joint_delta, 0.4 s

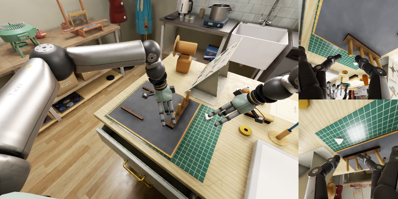R joints 108 63 -113 106 -57 6 0, 581 -298 177, 29 28 -91, -68 73 1, 42, tips 0 -30 145, 23 102 129, 0 29 147, -23 99 132. L joints 95 19 -95 88 -69 9 -14, 563 -24 174, 2 -31 -95, 100 9 -1, 35, tips 0 27 145, 23 -102 129, 0 -25 147, -23 -100 132. Torso joints 933. Base. Head 8 46. Camera 136 10 672, 68 10 -72, 14 -99 0

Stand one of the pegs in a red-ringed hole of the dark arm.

R501500500500499500500501t500500501i500500500m500500500r500503497 L498420495369519456622499t500500500m500500500r500497497 B500500500
